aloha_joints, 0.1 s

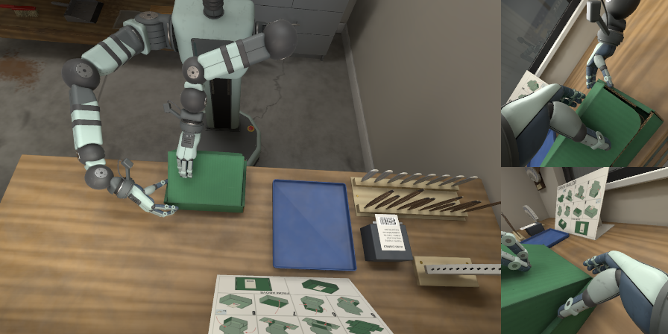R joints 105 32 41 63 -19 -47 -2, 612 -111 906, -40 76 -52, 91 39 -13, 81, tips 12 -9 104, 17 85 106, 3 85 105, -11 86 102. L joints 131 0 68 95 62 2 -3, 519 -58 965, 7 -1 -100, -98 16 -7, 81, tips 13 8 104, 18 -86 105, 3 -85 105, -11 -86 102. Torso joints 629. Base. Camera 855 89 1687, -41 6 -91, -1 100 7
[2.287, 0.006, 1.187, 1.651, 1.079, 0.033, -0.056, 1.00, 0.013, 0.008, 0.104, 0.018, -0.086, 0.105, 0.003, -0.085, 0.105, -0.011, -0.086, 0.102, 1.831, 0.563, 0.720, 1.100, -0.329, -0.825, -0.042, 1.00, 0.012, -0.009, 0.104, 0.017, 0.085, 0.106, 0.003, 0.085, 0.105, -0.011, 0.086, 0.102, 0.629, 0.000, 0.000, 0.000]

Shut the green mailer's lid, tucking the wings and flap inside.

[2.274, -0.001, 1.175, 1.621, 1.070, 0.022, -0.077, 0.96, 0.012, 0.004, 0.105, 0.018, -0.085, 0.105, 0.004, -0.085, 0.105, -0.011, -0.085, 0.102, 1.815, 0.560, 0.724, 1.092, -0.313, -0.854, -0.011, 0.99, 0.013, -0.007, 0.104, 0.017, 0.084, 0.106, 0.003, 0.086, 0.105, -0.010, 0.087, 0.102, 0.629, 0.000, 0.000, 0.000]
